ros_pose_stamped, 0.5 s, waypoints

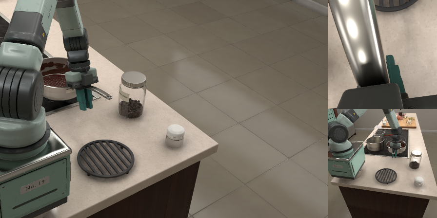R 352 192 83, -3 -37 -93, -100 0 3, 14. Camera -396 -899 1003, 59 58 -56, 75 -65 13
pose: {position: {x: 0.3522, y: 0.1919, z: 0.0828}, orientation: {x: 0.696, y: -0.693, z: 0.121, w: 0.144}}
gripper: {position: 0.0140}

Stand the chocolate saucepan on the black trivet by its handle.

pose: {position: {x: 0.3344, y: -0.0001, z: 0.0868}, orientation: {x: 0.709, y: -0.684, z: 0.113, w: 0.126}}
gripper: {position: 0.0000}
